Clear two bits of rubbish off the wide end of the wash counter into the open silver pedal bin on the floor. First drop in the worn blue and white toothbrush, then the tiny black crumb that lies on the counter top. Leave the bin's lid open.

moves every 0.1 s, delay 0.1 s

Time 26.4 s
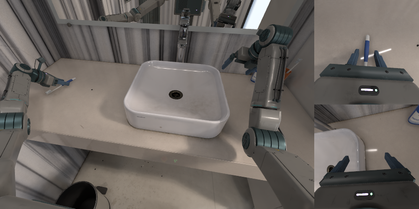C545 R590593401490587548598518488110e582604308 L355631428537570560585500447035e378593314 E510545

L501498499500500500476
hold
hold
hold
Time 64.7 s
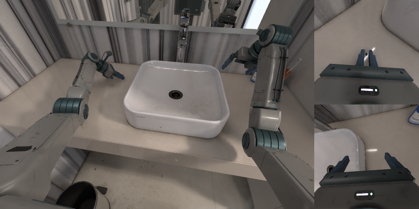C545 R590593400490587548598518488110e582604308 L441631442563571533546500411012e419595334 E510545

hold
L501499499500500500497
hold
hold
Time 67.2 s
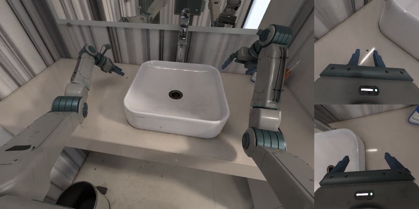C545 R590593400490587548598518488110e582604307 L441622442562571532546500411041e418593334 E510545

hold
hold
L501499498498497501500
L502500498496494502500
L503501499493490504500
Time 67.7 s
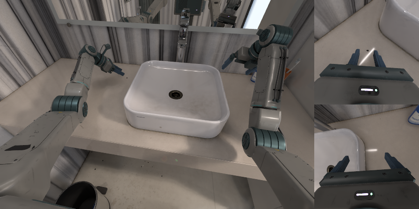C545 R590593400490587548598518488110e582604307 L441622442562571532547499412042e418593335 E510545

L504501500491487505500
L504501500489484506500
L504501500489482506500
L504501500489480506500
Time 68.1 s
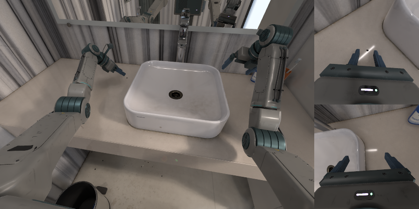C545 R590593400490587548598518488110e582604307 L442623442555577533558494419042e421594335 E510545

L504502500490480506500
L504502501490479507500
L504502501491479507500
L505501501492478506500
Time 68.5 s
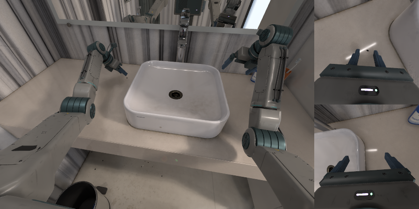C545 R590593400490587548598518488110e582604307 L443624443542584534575489435042e425595335 E510545

L504501500493478506500
L504501500493478506500
L503501500494478506500
L503501500495477507500
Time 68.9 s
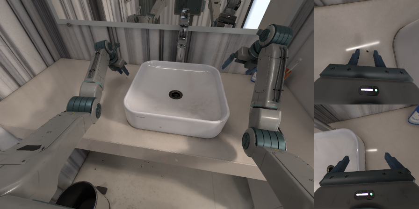C545 R590593400490587548598518488110e582604307 L445625444527590534589490456042e431595336 E510545

L504501500496477506500
L503500500497479506500
L503500500498481505500
L502500500499483505500
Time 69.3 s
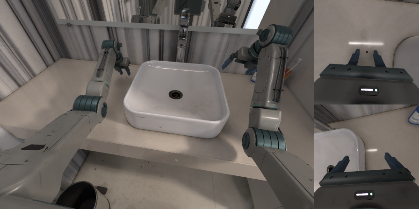C545 R590593400490587548598518488110e582604307 L446626444512593534598495480042e436594336 E510545

L502500500499486504500
L502499499500489503500
L501499499500492502500
hold
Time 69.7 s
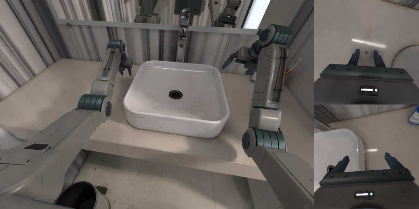C545 R590593400490587548598518488110e582604307 L446627445502594534600499497042e440593337 E510545

hold
hold
hold
L500498499500500500497
L500500499500500500496
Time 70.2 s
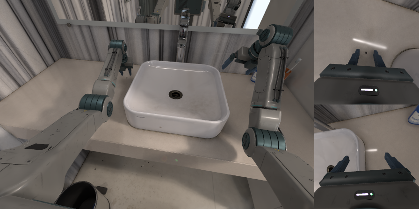C545 R590593400490587548598518488110e582604307 L447627445500594534600500501042e441593337 E510545

L500503499
L500505500
L500506500500500500497
L500506500
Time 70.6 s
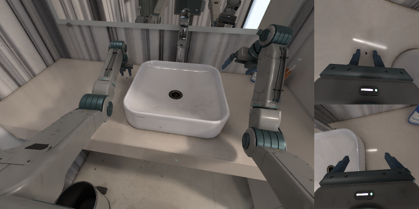C545 R590593400490587548598518488110e582604307 L447628445500594534600500501035e441593337 E510545

L500506500500500500497
L500506499
L500506499500500500497
L500505498
